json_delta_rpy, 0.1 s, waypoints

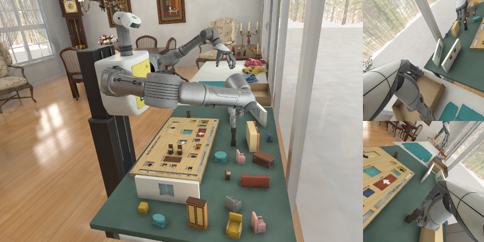R 582 -104 117, 0 0 -100, 1 100 0, 17, tips 15 27 134, 16 74 135, 7 47 80, -11 44 71. L 473 541 236, 0 0 -100, -87 50 0, 104, tips 9 10 133, 25 -112 135, 7 -113 135, -11 -113 131. Base. Camera 645 -1125 596, -26 87 -41, 96 25 -8

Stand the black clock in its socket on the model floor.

{"right": {"position": {"x": -0.2, "y": -1.1, "z": -18.2}, "rotation": {"roll": 0.1, "pitch": -0.3, "yaw": 0.1}, "grip": 0.17, "thumb": {"thumb_x": 0.2, "thumb_y": 0.3, "thumb_z": -0.4}, "index": {"index_x": -0.2, "index_y": -0.6, "index_z": -0.1}, "middle": {"middle_x": -0.1, "middle_y": 0.2, "middle_z": 0.3}, "ring": {"ring_x": 0.0, "ring_y": 0.0, "ring_z": 0.1}}, "left": {"position": {"x": 0.1, "y": -0.3, "z": 0.2}, "rotation": {"roll": 0.0, "pitch": 0.1, "yaw": 0.6}, "thumb": {"thumb_x": 0.0, "thumb_y": -0.1, "thumb_z": 0.0}}, "base": {"forward": -0.2, "left": -0.3, "turn_left": 0.0}}
